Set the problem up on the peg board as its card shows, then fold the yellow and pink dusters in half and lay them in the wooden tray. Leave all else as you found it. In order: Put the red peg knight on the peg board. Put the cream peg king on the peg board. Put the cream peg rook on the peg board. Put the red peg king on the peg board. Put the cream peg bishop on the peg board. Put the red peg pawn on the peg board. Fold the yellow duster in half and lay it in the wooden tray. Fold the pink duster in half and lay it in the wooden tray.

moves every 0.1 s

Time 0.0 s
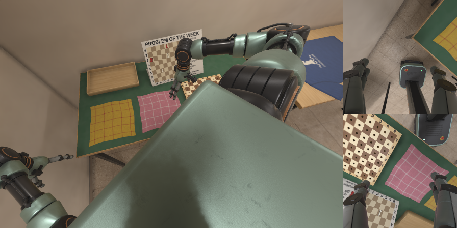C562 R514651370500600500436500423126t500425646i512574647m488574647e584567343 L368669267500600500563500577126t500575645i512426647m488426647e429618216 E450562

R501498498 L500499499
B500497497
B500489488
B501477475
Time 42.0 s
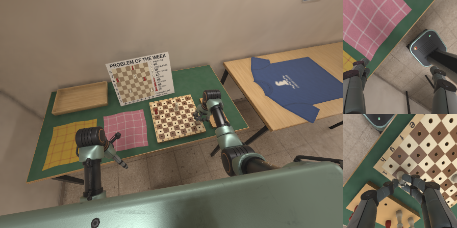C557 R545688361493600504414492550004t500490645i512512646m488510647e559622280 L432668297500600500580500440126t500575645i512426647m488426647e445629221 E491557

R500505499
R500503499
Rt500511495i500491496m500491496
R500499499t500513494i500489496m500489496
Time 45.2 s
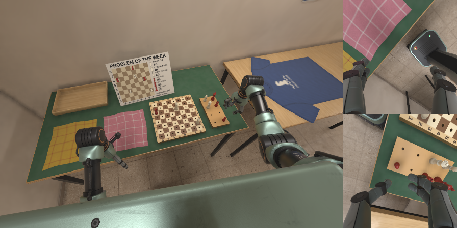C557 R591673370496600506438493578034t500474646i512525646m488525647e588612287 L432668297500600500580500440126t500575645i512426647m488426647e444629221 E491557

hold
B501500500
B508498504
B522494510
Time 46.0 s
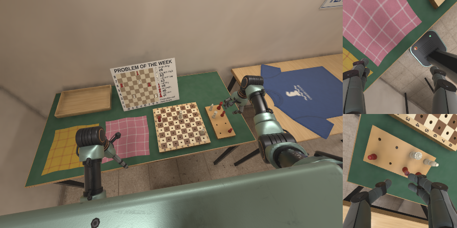C557 R591673371496600506438493578034t500474646i512525646m488525647e588612288 L432668297500600500580500440126t500575645i512426647m488426647e444629221 E491557

B541490519
B528493514
B513496507
hold
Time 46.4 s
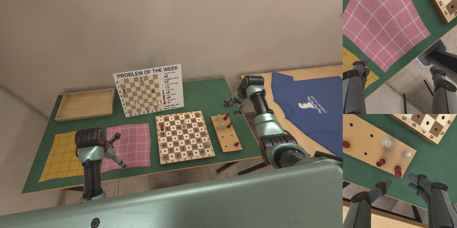C557 R591673369496600505438493578034t500474646i512525646m488525647e589612284 L432668295500600499580500440126t500575645i512426647m488426647e444629218 E491557

hold
hold
hold
hold
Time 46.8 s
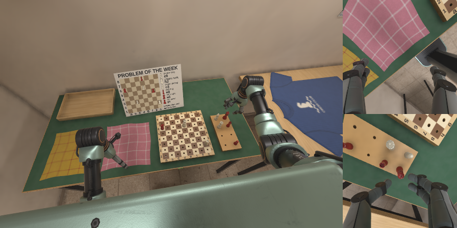C557 R591673371496600506438493578034t500474646i512525646m488525647e588612288 L432667297500600500580500440126t500575645i512426647m488426647e444629222 E491557

hold
hold
hold
hold
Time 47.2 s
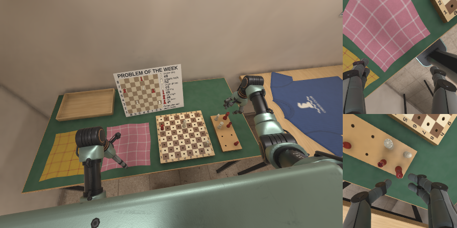C557 R591673370496600505438493578034t500474646i512525646m488525647e588612287 L432668296500600500580500440126t500575645i512426647m488426647e444629220 E491557

hold
R500510499
R501520499
R501525498
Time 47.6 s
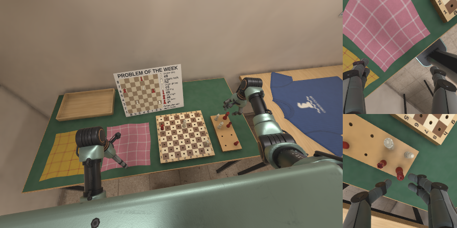C557 R591676370496600505438493578034t500474646i512525646m488525647e587612288 L432668297500600500580500440126t500575645i512426647m488426647e444629221 E491557

R501522498500500500500
R500518498
R499513499
R499507499
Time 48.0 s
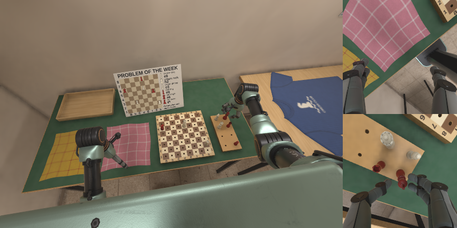C557 R592686370496600505438493578034t500474646i512525646m488525647e585612289 L432667297500600500580500440126t500575645i512426647m488426647e444629221 E491557

R499503499
R500500499
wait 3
Rt500503499i500499500m500498499
Rt500507498i500496499m500494498
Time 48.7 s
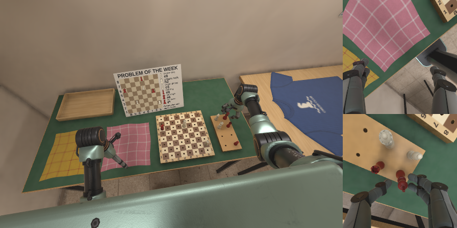C557 R592687370496600505438493578034t500474646i512525646m488525647e585612289 L432668297500600500580500440126t500575645i512426647m488426647e444629221 E491557

R499499500t500505500i500495500m500494500
Rt500504500
Rt500503501i500496501m500497501
Rt500504500i500496500m500495500
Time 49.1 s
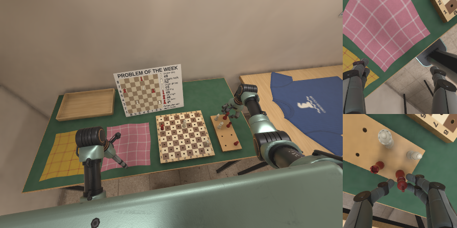C557 R592687370496600505438493578023t500480645i512520646m488519647e584612290 L432668297500600500580500440126t500575645i512426647m488426647e444629221 E491557

Rt500504500i500495500m500495500
Rt500505500i500495500m500495500
Rt500504500i500495500m500495500
Rt500504500i500495500m500495500
